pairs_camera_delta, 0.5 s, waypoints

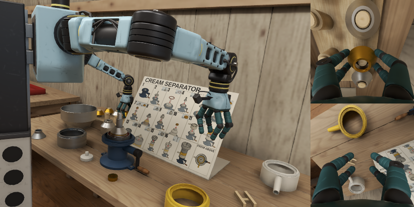R 182 92 756, -9 97 23, -49 -24 84, 37, tips 19 -26 132, 19 27 131, -19 26 131, -19 -25 131. L -187 70 1504, -9 97 23, 60 -13 79, 53, tips 19 34 131, 19 -35 131, -19 -35 131, -19 35 131. Base. Camera 473, 9 -97 -22

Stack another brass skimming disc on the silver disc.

R: position x=+0 y=+0 z=+0 rotation rx=+0.1 ry=+0.0 rz=+0.0 thumb thumb_x=+0 thumb_y=+0 thumb_z=+0 index index_x=+0 index_y=+0 index_z=+0 middle middle_x=+0 middle_y=+0 middle_z=+0 ring ring_x=+0 ring_y=+0 ring_z=+0 | L: position x=-8 y=-55 z=-84 rotation rx=-0.8 ry=+4.8 rz=+1.0 grip=-15 thumb thumb_x=+0 thumb_y=-10 thumb_z=-1 index index_x=+0 index_y=+17 index_z=-3 middle middle_x=+0 middle_y=+17 middle_z=-3 ring ring_x=+0 ring_y=-16 ring_z=-3 | base forward=+0 left=+0 turn_left=+0.0
